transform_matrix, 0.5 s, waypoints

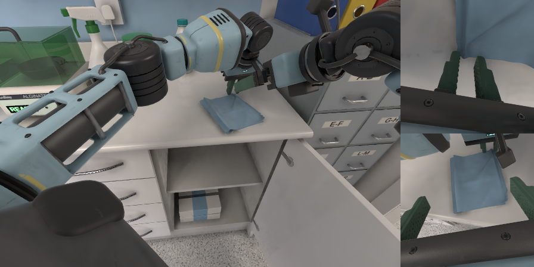R 592 185 1026, 35 72 -59, 90 -44 0, 110. L 739 330 897, 20 28 -94, -83 56 -1, 21. Head 39 41. Camera 213 53 1205, 59 47 -66, 63 -78 0
right matrix: 0.262 0.899 0.350 0.592 0.534 -0.437 0.724 0.185 0.804 -0.002 -0.594 1.026; gripper: 0.110
left matrix: -0.521 -0.829 0.204 0.739 -0.781 0.559 0.278 0.330 -0.345 -0.014 -0.939 0.897; gripper: 0.021
head: 0.680 0.719

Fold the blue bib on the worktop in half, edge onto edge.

left matrix: -0.521 -0.829 0.204 0.736 -0.781 0.559 0.279 0.331 -0.345 -0.014 -0.939 0.928
head: 0.678 0.719
